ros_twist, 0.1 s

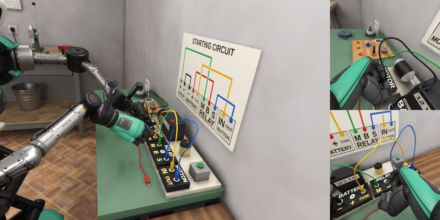R 595 -73 103, 40 54 -74, 80 -60 1, 10, tips 18 30 107, 18 65 108, 6 44 74, -10 41 66, -21 39 60. L 650 147 59, 70 0 -71, 2 -100 1, 0, tips 19 -34 107, 20 -54 104, 7 -43 72, -10 -40 63, -21 -39 57. Base. Camera 507 -684 482, 23 88 -41, 97 -21 9

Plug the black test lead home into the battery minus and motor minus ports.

right_twist: {linear: {x: 0.000, y: 0.000, z: 0.000}, angular: {x: 0.00, y: 0.00, z: 0.00}}
right_gripper: {position: 0.010}
right_thumb: {thumb_x: 0.000, thumb_y: 0.000, thumb_z: 0.000}
right_index: {index_x: 0.000, index_y: 0.000, index_z: 0.000}
right_middle: {middle_x: 0.000, middle_y: 0.000, middle_z: 0.000}
right_ring: {ring_x: 0.000, ring_y: 0.000, ring_z: 0.000}
right_little: {little_x: 0.000, little_y: 0.000, little_z: 0.000}
left_twist: {linear: {x: -0.001, y: -0.001, z: -0.006}, angular: {x: 0.00, y: 0.00, z: 0.00}}
left_gripper: {position: 0.000}
left_thumb: {thumb_x: 0.000, thumb_y: 0.000, thumb_z: 0.000}
left_index: {index_x: 0.000, index_y: 0.000, index_z: 0.000}
left_middle: {middle_x: 0.000, middle_y: 0.000, middle_z: 0.000}
left_ring: {ring_x: 0.000, ring_y: 0.000, ring_z: 0.000}
left_little: {little_x: 0.003, little_y: -0.005, little_z: -0.012}
cmd_vel: {linear: {x: 0.000, y: 0.000}, angular: {z: 0.00}}
